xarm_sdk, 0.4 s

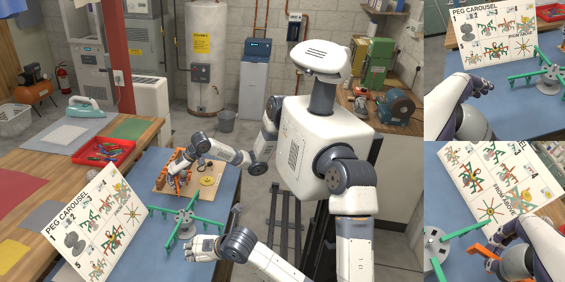R 482 -268 183, 1 -2 -100, 100 4 1, 5, tips 15 37 124, 23 57 125, 6 57 125, -11 43 56, -22 42 51. L 427 122 228, -18 -47 -87, -93 36 1, 96, tips 15 12 123, 21 -106 124, 4 -106 125, -13 -107 122, -28 -104 102. Base. Camera 559 777 1016, -18 -84 -51, -98 21 1
right.set_servo_cartesian([482.5, -267.6, 182.6, 179.2, 1.2, 92.0])
right.set_gripper_position(47)
right.move_thumb(14.7, 37.1, 124.5)
right.move_index(23.3, 57.4, 124.9)
right.move_middle(6.3, 57.5, 125.2)
right.move_ring(-10.5, 42.5, 55.8)
right.move_little(-22.2, 41.8, 50.9)
left.set_servo_cartesian([427.5, 122.5, 228.3, 179.6, -30.1, -110.8])
left.set_gripper_position(850)
left.move_thumb(15.0, 12.0, 123.1)
left.move_index(21.1, -105.7, 124.2)
left.move_middle(4.0, -106.2, 125.3)
left.move_ring(-12.6, -106.9, 121.5)
left.move_little(-28.2, -104.4, 102.2)
base.move(0.0, 0.0, 0.0)

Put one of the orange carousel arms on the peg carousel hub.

right.set_servo_cartesian([484.9, -231.1, 133.7, 179.3, 0.8, 104.6])
right.set_gripper_position(0)
right.move_thumb(16.6, 49.8, 120.0)
right.move_index(23.0, 51.7, 123.4)
right.move_middle(5.4, 51.0, 122.3)
right.move_ring(-10.7, 42.8, 55.6)
right.move_little(-21.7, 41.8, 50.8)
left.set_servo_cartesian([427.7, 122.4, 228.3, 179.7, -30.1, -110.8])
